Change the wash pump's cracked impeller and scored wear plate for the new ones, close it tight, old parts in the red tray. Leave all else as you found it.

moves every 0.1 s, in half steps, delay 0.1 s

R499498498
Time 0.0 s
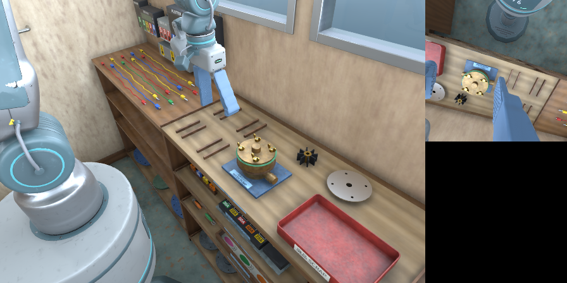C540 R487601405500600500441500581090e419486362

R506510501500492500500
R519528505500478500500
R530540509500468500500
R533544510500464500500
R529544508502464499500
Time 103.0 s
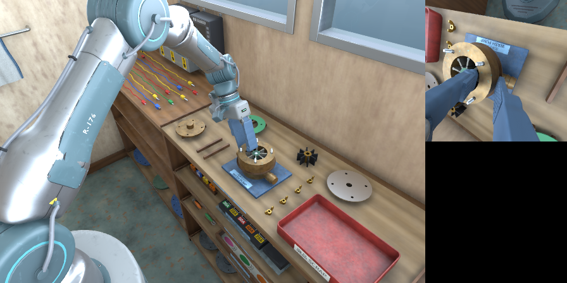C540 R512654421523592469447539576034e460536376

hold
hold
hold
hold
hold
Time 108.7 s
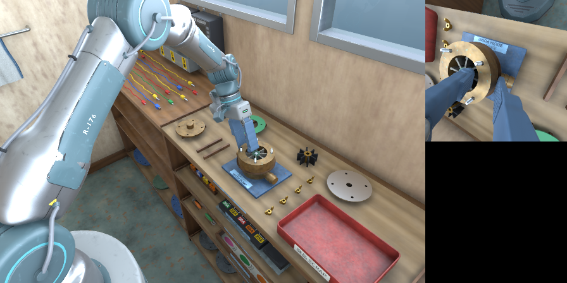C540 R512655421521593471447536576038e460536376

hold
R504526486505500506495
R504524486508500507500
R504522486511500507492
R504520486512500509500
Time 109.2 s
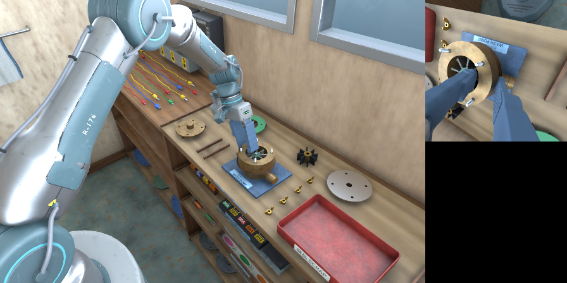C540 R512655421520594473446533577034e461535375

R506520488510500510500
R506518488510500510500
R506518488510500510493
R506518488511500507500
R506518488508500507500
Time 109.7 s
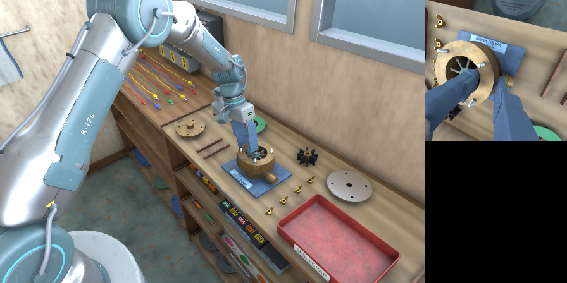C540 R512655421515597479445525579031e462533372

R504516489509500508500
hold
R504518489507500505505
hold
hold
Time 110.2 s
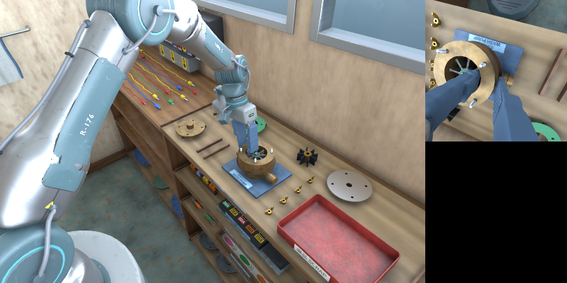C540 R512654421512598483444521580030e463532371

hold
hold
hold
R504520489502500503490
hold
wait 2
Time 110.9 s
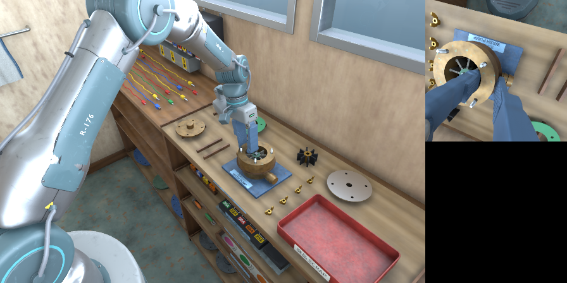C540 R512654421511598484444520581029e463531370

R504520489501498502490
R504520489501496502490
R504518489501496502490
R503514490
R499508493498496501500
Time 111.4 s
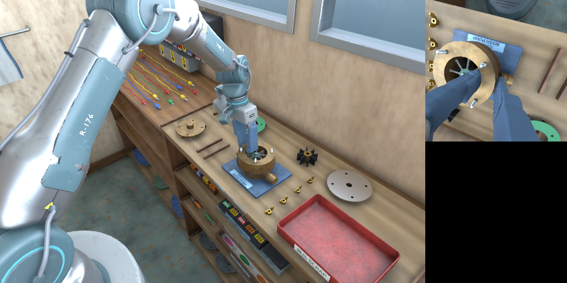C540 R512654421511598485445519581027e463531370

R499502496
R499496496497496500500
R499492496
R499488496498496497500
R499482496496496495500
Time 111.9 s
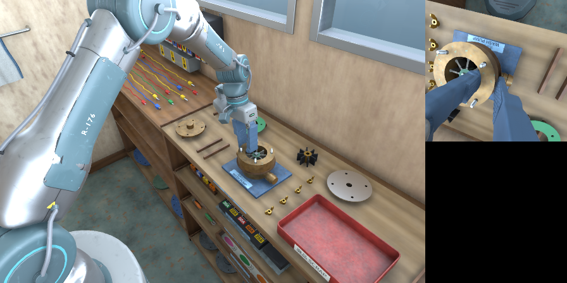C540 R512654421510598484445519581027e463531370

R499476496
R500472497
R500472497
hold
hold
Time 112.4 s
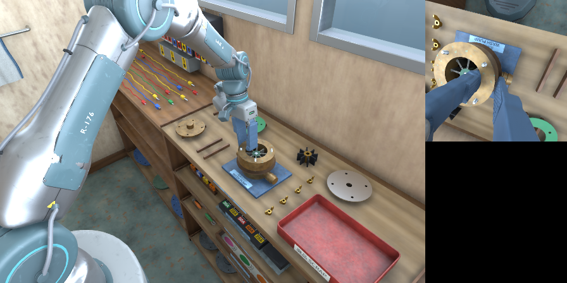C540 R512651421511598485445519581027e462529369

hold
R500478497
R500468497495498497500
R500462497
R500464497493498495500
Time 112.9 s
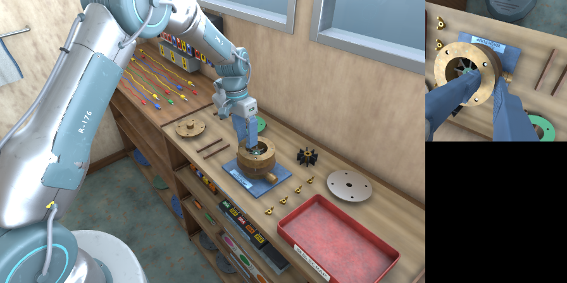C540 R512648421511598484444519581027e462528368

R499456498
R499458498
R499470498
hold
hold
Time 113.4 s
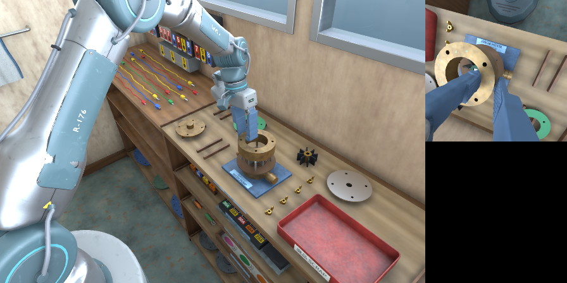C540 R512642421512598484444520580027e460525366

R499476498
R497464500
R486464508
R474478518
R462488530
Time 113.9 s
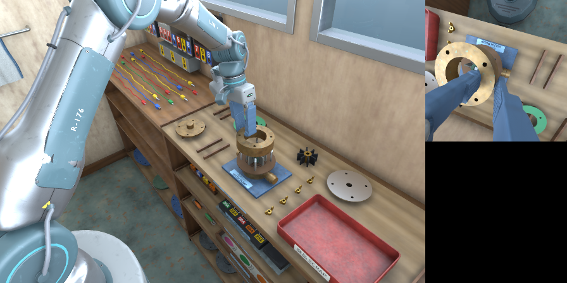C540 R510638422512598484444520580027e459523365

R454490536
R447488539
R445488543495500497500
R443488545
R443490547
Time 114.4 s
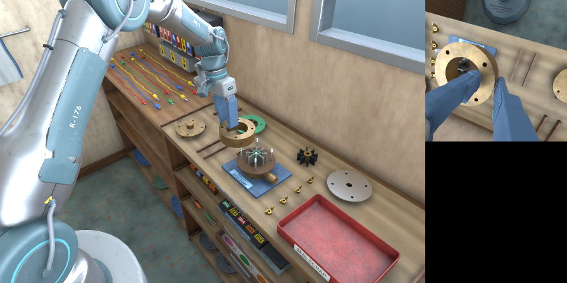C540 R497638434512598483444521580027e453526371

R442490546
R443490545
R448494541
R453504534
R466512524
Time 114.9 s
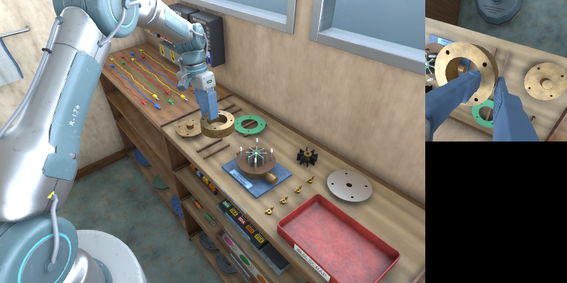C540 R483639447512598483444521580027e446531378

R477520516
R486526508
R491528505
R496530498
R499530496
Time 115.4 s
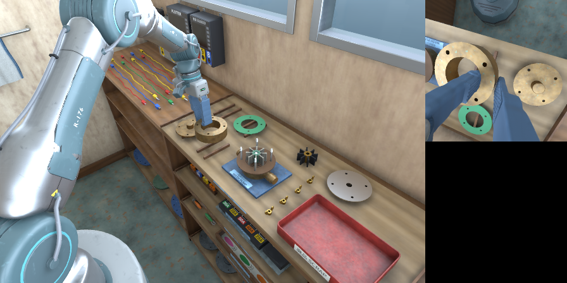C540 R478649452512598483444520580027e444537384

R501530494
R500528497
R499526496
R499520496
R499512496
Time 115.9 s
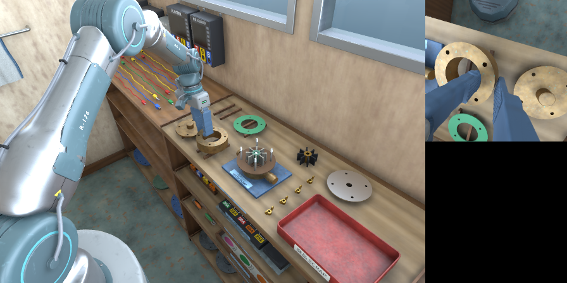C540 R478661452512598483444520580027e445543387

R499504496
R499498496
R499498496
R499498496493500495500
R499508496496500498513
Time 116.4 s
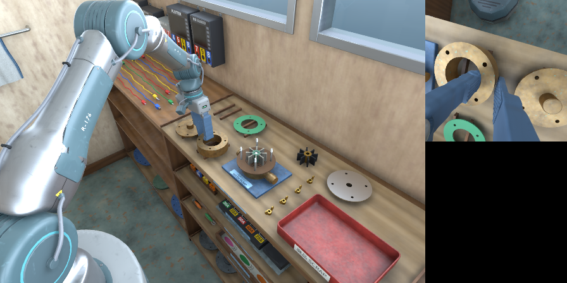C540 R478664452512598483444521580027e445545388

hold
hold
hold
R499502496
hold
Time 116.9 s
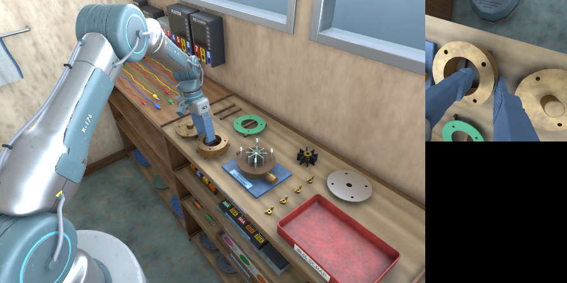C540 R478665452513598482444522580040e445547389

hold
hold
R499484498
R497470500
R497454500
R500444497
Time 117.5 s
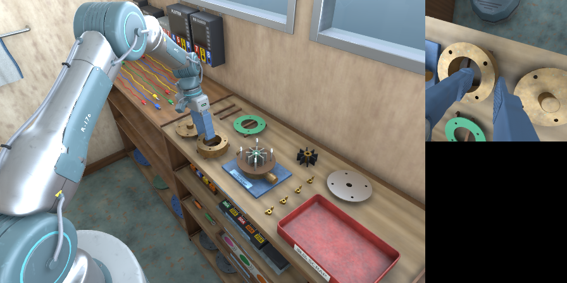C540 R477661452513597481444522580040e445546389

R514434486503500500500
R533428474505500503538
R552436456507500505500
R565450446508500507500
R571458441509500508500
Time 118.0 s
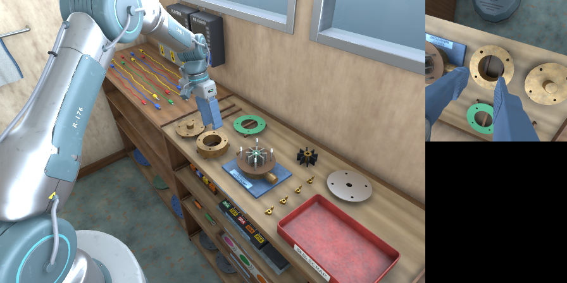C540 R486645445510598486444518581059e447534381

R573462437511500507500
R572474433511500507500
R570486430511500507500
R567498430508500507500
R561506432508500507500
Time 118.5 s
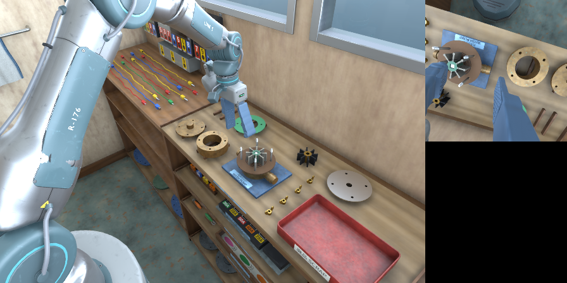C540 R505639428503600495443506582078e457523366

R548510442507500505500
R537506456505500503500
R519502475
hold
R498498497
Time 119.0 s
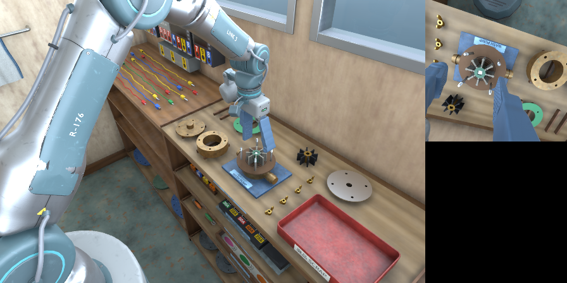C540 R515641417499600500442499582078e465521358

hold
R500500497500500500497
R500520497
R500542497
R499552496
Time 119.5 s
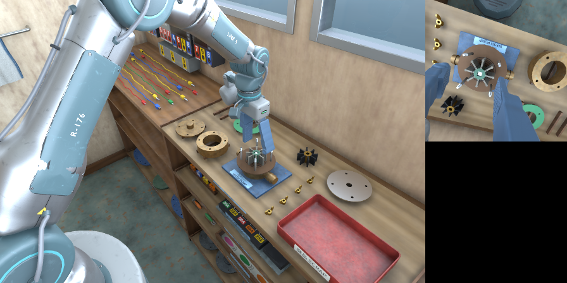C540 R515646417499600500442500582075e466523360

R501546494500500497500
R502536493
R502524493
R501512494
R500502497
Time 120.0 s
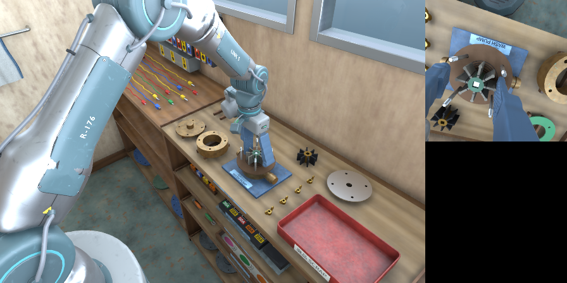C540 R515655416500600500442500582075e468527362

R500498497500500500465
hold
hold
hold
hold
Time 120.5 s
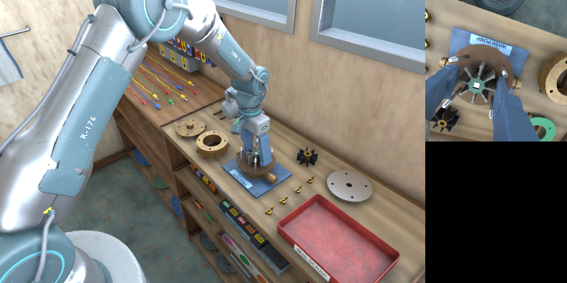C540 R515655415500600500442500582059e469527362

hold
R498494501
R498486501
R499478498
R499472498
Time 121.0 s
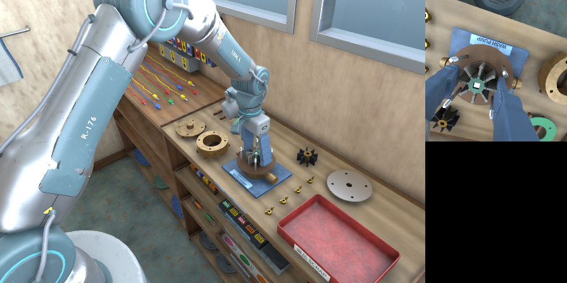C540 R515655416500600500442500582062e468527362

R499464498
R500464497
R500466497
R500466497
R500470497
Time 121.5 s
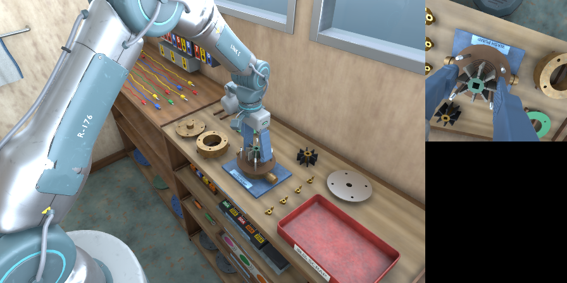C540 R515650416499600501442499582064e467524360

R500468497
hold
hold
R499508498
hold
